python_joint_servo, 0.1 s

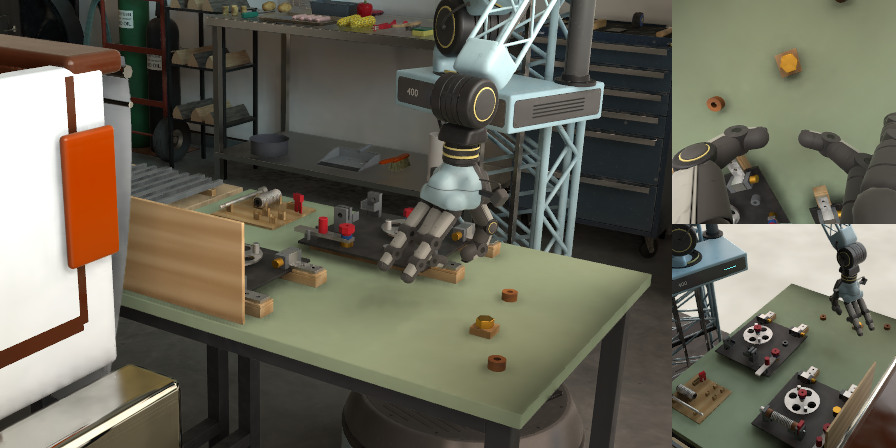R joints -74 52 -40 104 49 43 8, 533 456 96, 0 0 -100, 100 -4 0, 35, tips 0 -31 158, 30 125 157, 0 28 160, -30 125 156. Torso joints 572. Base. Camera 1646 1548 674, -59 -75 -32, -79 61 2
arm.servo_j([-1.283, 0.911, -0.706, 1.818, 0.850, 0.752, 0.143])
arm.gripper.move(0.035)
arm.move_thumb(0.000, -0.031, 0.158)
arm.move_index(0.030, 0.125, 0.157)
arm.move_middle(0.000, 0.028, 0.160)
arm.move_ring(-0.030, 0.125, 0.156)
torso.move(0.572)
base.move(0.000, 0.000, 0.000)

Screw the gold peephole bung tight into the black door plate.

arm.servo_j([-1.295, 0.941, -0.706, 1.772, 0.862, 0.764, 0.205])
arm.gripper.move(0.036)
arm.move_thumb(0.000, -0.030, 0.158)
arm.move_index(0.030, 0.124, 0.156)
arm.move_ring(-0.030, 0.125, 0.157)
